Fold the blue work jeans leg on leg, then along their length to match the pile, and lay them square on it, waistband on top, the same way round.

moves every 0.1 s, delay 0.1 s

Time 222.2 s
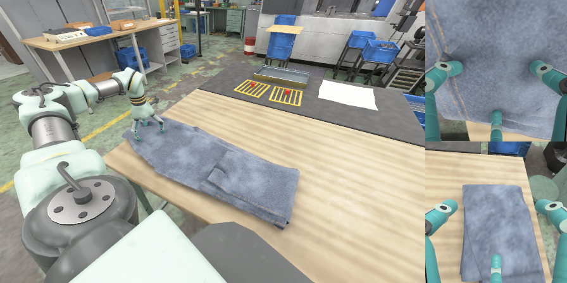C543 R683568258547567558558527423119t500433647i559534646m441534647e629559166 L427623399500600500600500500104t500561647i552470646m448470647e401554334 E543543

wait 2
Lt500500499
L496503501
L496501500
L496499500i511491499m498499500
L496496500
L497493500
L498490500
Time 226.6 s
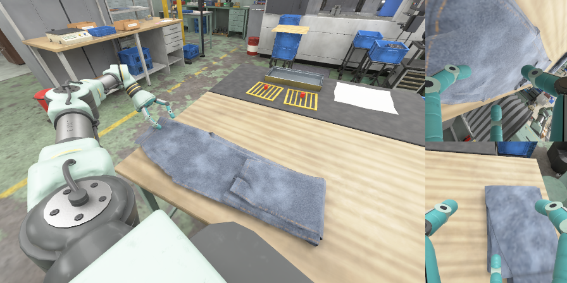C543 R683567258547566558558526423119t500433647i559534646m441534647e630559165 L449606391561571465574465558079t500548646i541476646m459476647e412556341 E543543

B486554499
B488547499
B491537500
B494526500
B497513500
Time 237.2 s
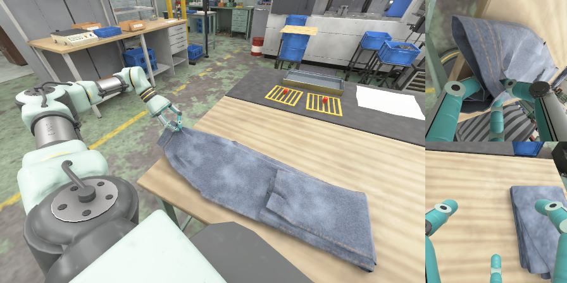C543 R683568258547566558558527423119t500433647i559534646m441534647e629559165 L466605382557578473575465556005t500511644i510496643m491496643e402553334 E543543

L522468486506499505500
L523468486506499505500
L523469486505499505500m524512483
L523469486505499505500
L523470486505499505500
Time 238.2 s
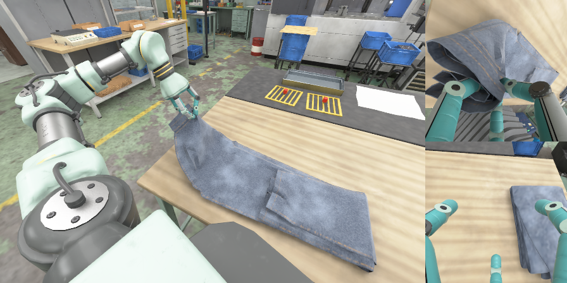C543 R683568258547566558558527423119t500433647i559534646m441534647e629559165 L485582371545589488578468554005t500511644i511496643m492496643e405551337 E543543

L526473484506500505500
L526473483505499506500e526493518
L527474484505499506500e529490519
L527474484505499506500
L527475484505499506500
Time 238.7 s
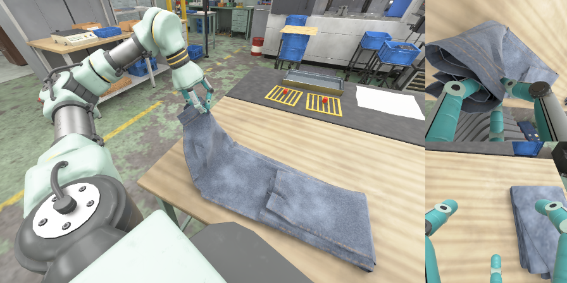C543 R683568258547566558558527423119t500433647i559534646m441534647e629559165 L496572365537593496580470552005t500511644i511496644m492496643e415548344 E543543

L527475483505499505500
L527476483505499505500
L527476483505500505500
L527477483505500506500
L527477483505499506500
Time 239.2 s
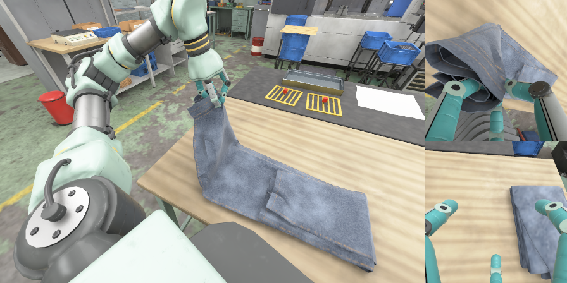C543 R683568258547566558558527423119t500433647i559534646m441534647e629559165 L507563359530595503582473550005t500511644i511496644m492496643e429542350 E543543

L527477483505499505500
L528477483504499505500
L528477483504499505500
L528478483504499506500
L528479483505499505500
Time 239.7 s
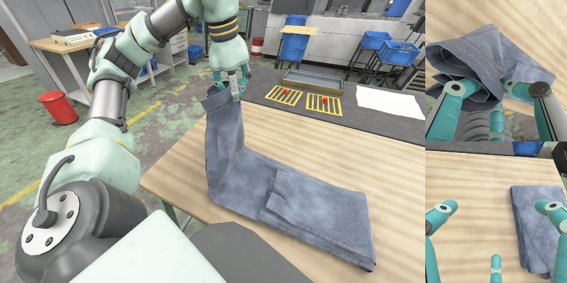C543 R683568258547566558558527423119t500433647i559534646m441534647e629559165 L518554352522597509583477550005t500511644i511496644m492496643e445532354 E543543

L527480483504500505500
L525481484504500505500
L523483485503500504500
L521485487503499504500
L519487488503499503500
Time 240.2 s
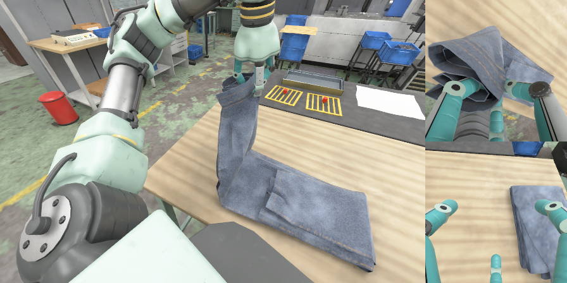C543 R683568258547566558558527423119t500433647i559534646m441534647e629559165 L529547346515598514585480550005t500511644i511496644m492496643e459522352 E543543

L517488490503499503500
L514489491503500502500
L512490492502500502500
L509492493502500502500
L507494494
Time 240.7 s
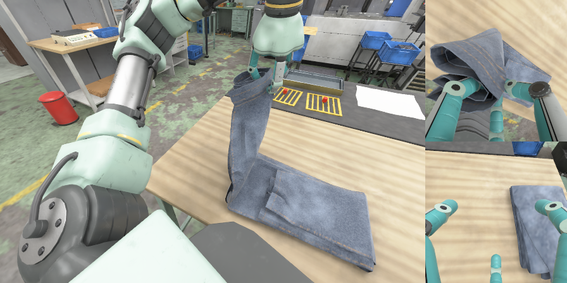C543 R683568258547566558558527423119t500433647i559534646m441534647e629559165 L535544343511598517585482549005t500511644i511496644m492496643e467516350 E543543

L504495496e507492496
L502496497e504493496
Le502494497
hold
hold
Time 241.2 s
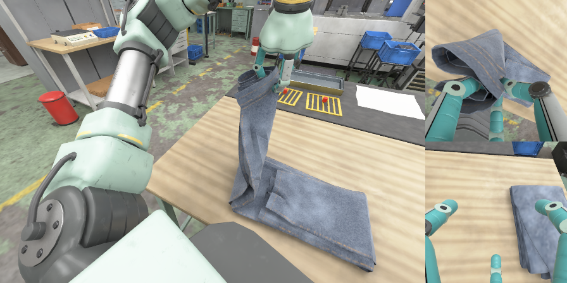C543 R683568258547566558558527423119t500433647i559534646m441534647e629559165 L537542342510598518585482549005t500511644i511496644m492496643e469513349 E543543

hold
hold
hold
hold
L497499501
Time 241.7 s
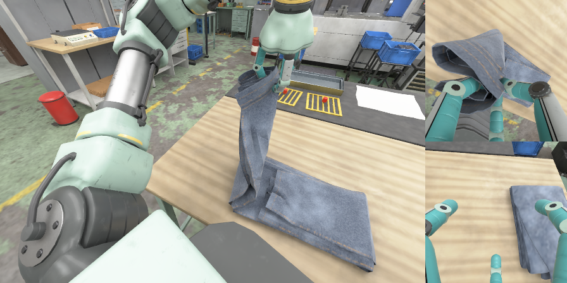C543 R683568258547566558558527423119t500433647i559534646m441534647e629559165 L537543342510598518585482549005t500511644i511496644m492496643e469513349 E543543

hold
hold
hold
hold
hold
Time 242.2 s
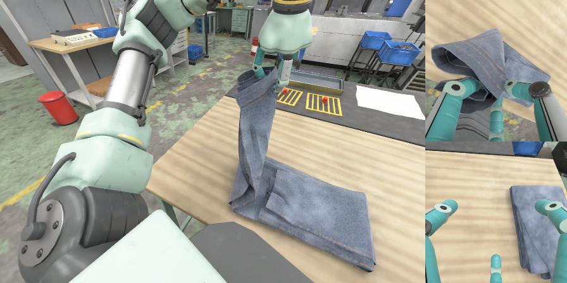C543 R683568258547566558558527423119t500433647i559534646m441534647e629559165 L536543342510598518585482549005t500511644i511496644m492496643e468513349 E543543

hold
hold
hold
hold
hold
hold
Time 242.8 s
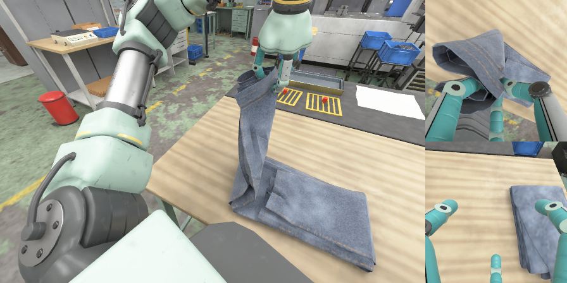C543 R683568258547566558558527423119t500433647i559534646m441534647e629559165 L536543342510598518585482549005t500511644i511496644m492496643e468513349 E543543

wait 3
L498498500
B500498501
L497498502 B500497502
L498498502 B499496502
L497498503500501501500 B499495502
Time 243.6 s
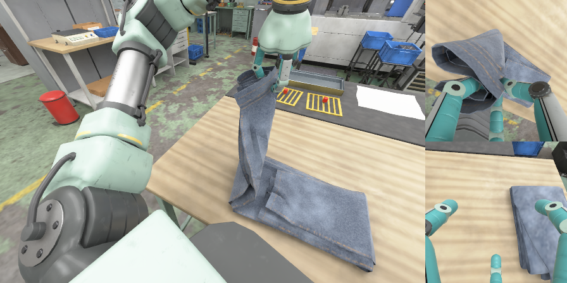C543 R683568258547567558558527423119t500433647i559534646m441534647e629559165 L536543342510598518585482549005t500511644i511496644m492496643e468513349 E543543

L497498503 B500494503
L497498504 B500494503
L497499505501501500500 B499493503
L496499506 B499492504
L495498506 B499491505
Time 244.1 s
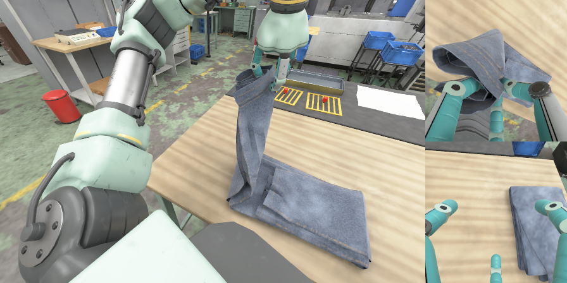C543 R683568258547567558558527423119t500433647i559534646m441534647e628559165 L535543344510598518586483548005t500511644i511496644m492496643e467513349 E543543

L495498506500501500500 B499490505
L496498507 B499489505
L496498508500502500500 B499489505
L496498509 B499489506
L495498510500502499500 B499488506
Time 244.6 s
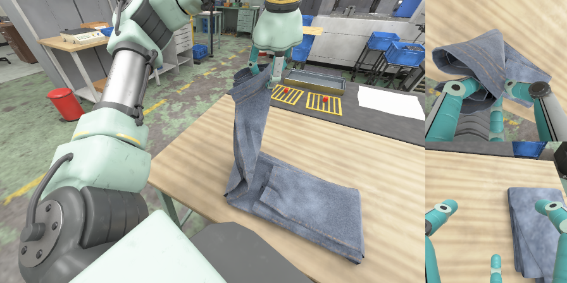C543 R683568258547566558558527423119t500433647i559534646m441534647e629559165 L534543348510598518587483547005t500511644i511496644m492496643e465514349 E543543

L494498510500502499500 B499487506
L494498510 B499486507
L495498510501502500500 B499485507
L495498511 B498485507
L495498511500502500500 B498485508
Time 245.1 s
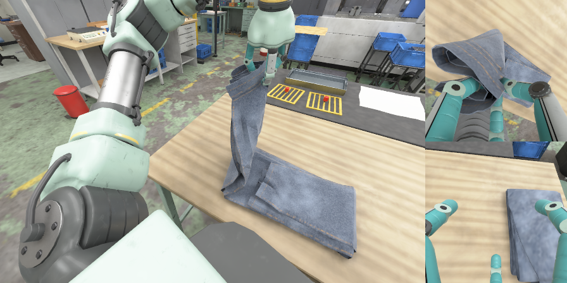C543 R683568258547567558558527423119t500433647i559534646m441534647e629559165 L532543353511598518588482544005t500511644i511496644m492496643e462514349 E543543

L494497512500502500500 B499484508
L494498513500502500500 B499484508
L495498513500502500500 B498484508
L495498513500502500500 B498483508
L494498513501502500500 B499482508
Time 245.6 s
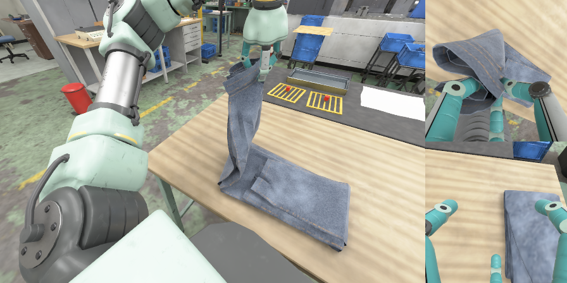C543 R683568258547567558558527423119t500433647i559534646m441534647e629559165 L531543358511598517589482542005t500511644i511496644m492496643e460515349 E543543

L495498513501502500500 B499483509
L495498514501502500500 B498483509
L494498514500502500500 B498482508
L493498514500503500500 B499482508
L495498513 B499483509
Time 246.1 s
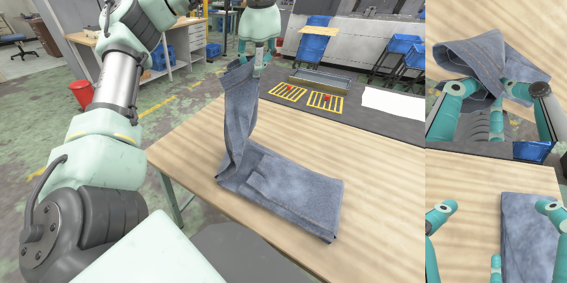C543 R683568258547566558558527423119t500433647i559534646m441534647e629559165 L529543364512598517590482539005t500511644i511496644m492496643e458515349 E543543

L496498514500502500500 B498483509
L495498514500502500500 B498482508
L494498513501502499500 B498483508
L495498513501502499500 B499483509
L495498514501502500500 B499483509
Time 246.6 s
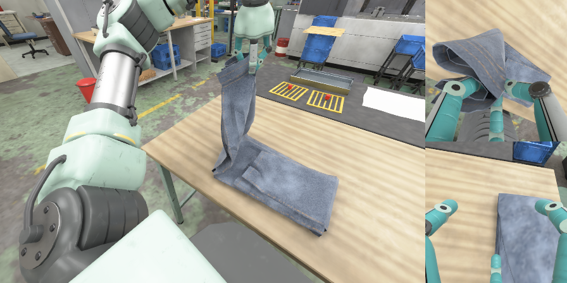C543 R683568258547566558558527423119t500433647i559534646m441534647e629559165 L527543370513598517591482536005t500511644i511496644m492496643e457515350 E543543

L496498514500503500500 B498483508
L497498513 B498484508
L496498512500502500500 B499484508
L495498512500502500500 B499485507
L496498512 B498485507
